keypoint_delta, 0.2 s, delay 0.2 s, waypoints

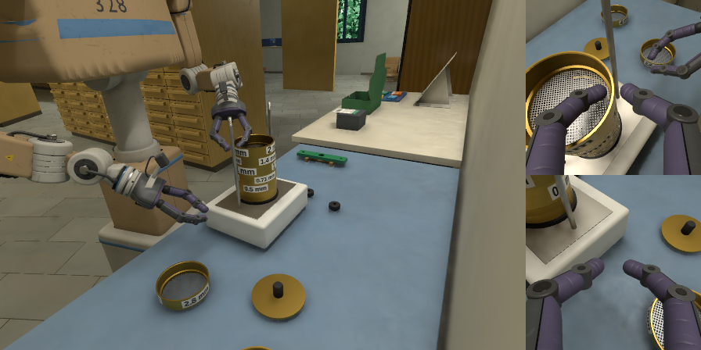R -158 347 532, 81 58 9, 11 0 -99, 18, tips 0 -17 146, 0 17 146. L -88 241 663, 12 56 -82, -99 5 -11, 12, tips 0 15 145, 0 -14 146. Base. Camera 461, -3 44 90, 100 6 0

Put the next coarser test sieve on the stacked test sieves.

R491510477501501496500501505t500501500i500500500 L500489501497500499505500500t500501500i500499500 B500500500
